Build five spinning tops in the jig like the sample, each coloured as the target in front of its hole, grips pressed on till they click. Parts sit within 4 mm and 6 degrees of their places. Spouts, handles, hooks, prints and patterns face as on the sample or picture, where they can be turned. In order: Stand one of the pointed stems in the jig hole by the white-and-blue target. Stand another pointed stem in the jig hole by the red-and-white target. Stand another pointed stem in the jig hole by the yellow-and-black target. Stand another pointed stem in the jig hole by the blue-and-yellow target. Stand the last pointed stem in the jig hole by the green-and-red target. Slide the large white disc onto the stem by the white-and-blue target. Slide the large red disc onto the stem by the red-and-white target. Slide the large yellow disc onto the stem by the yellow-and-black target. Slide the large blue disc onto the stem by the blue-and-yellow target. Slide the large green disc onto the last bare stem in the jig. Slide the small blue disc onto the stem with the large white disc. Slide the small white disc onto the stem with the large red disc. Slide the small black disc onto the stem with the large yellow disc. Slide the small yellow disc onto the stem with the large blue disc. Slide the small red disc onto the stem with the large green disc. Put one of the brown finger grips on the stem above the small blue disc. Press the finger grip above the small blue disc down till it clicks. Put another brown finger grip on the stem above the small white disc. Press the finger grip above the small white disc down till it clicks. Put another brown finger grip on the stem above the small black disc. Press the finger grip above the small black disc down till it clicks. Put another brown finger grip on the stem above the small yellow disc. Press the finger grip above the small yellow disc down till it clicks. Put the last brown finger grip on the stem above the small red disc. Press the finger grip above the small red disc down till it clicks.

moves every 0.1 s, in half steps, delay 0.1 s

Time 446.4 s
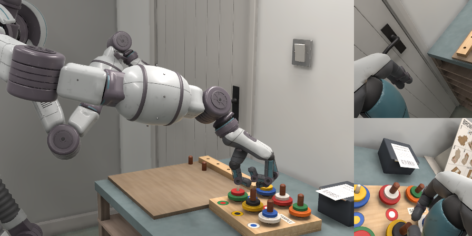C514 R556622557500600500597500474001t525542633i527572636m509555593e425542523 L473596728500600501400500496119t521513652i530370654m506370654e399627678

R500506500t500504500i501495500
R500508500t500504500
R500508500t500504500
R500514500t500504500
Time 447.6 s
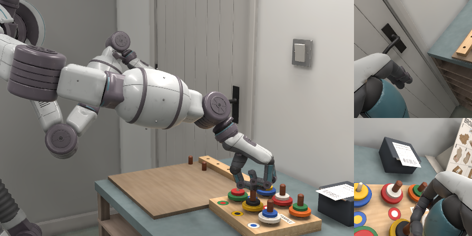C514 R556625558502600501597498474000t524548630i529564632m509554588e426543524 L472596729501600500400501496119t521513652i530370654m506370654e398627678

Rm500500496
hold
R496544498t501501502i499501502m499500500
R496526498t501494503i499509503m500498504
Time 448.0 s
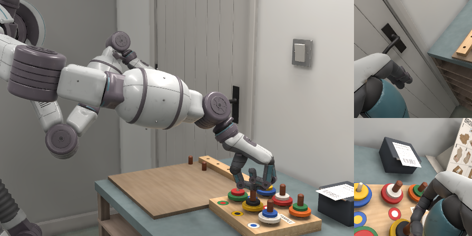C514 R556625558502600501597499474000t524548630i528564631m509554583e426544524 L472596729501600500400501496119t521513652i530370654m506370654e398627678

R496496502t501489504i498515504m500500509
R493464514498502502500t500487504i497516504
R486452546498510500500t500488503i498513503m500501505
R475460581498514500500t500496501i499504501
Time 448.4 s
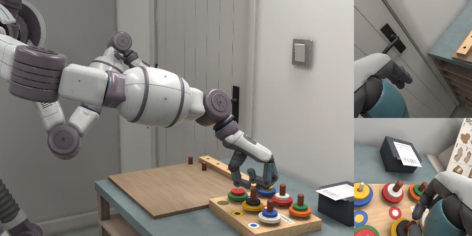C514 R555623559500600500596500474006t524539633i527577635m509554591e425542523 L474597728500600501400500495119t521513652i530370654m506370654e399627678

R468484601498516500500t500500501i500499500
R470498601500518500500t500502500
R470508599500518502500e533502529
R470510597500518502500
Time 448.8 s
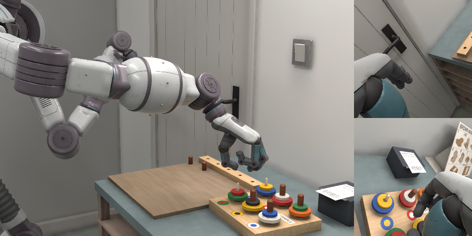C514 R549617578501600500592499462011t524536634i526580635m509554593e429542526 L473596729500600501400500495119t521513652i530370654m506370654e399627678

R470508599500518500500
R468510599500516502500
R468512599500516502500
R470514599498516502500
